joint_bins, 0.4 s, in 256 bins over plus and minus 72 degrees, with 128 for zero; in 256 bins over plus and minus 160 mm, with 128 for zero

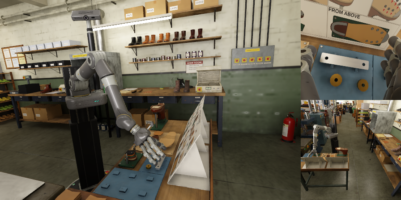R joints -13 61 5 98 141 35 -104, 735 293 882, 60 48 -64, 72 -67 18, 148, tips 0 -87 176, 30 85 178, 0 85 178, -30 84 178. Torso joints 875. Base. Camera 1471 -145 1367, -86 46 -21, 49 87 -7

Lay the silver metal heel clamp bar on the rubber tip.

127 134 126 124 127 131 127 248 128 128 128 128 128 128 128 128 128 128 128 128 128 128 128 128
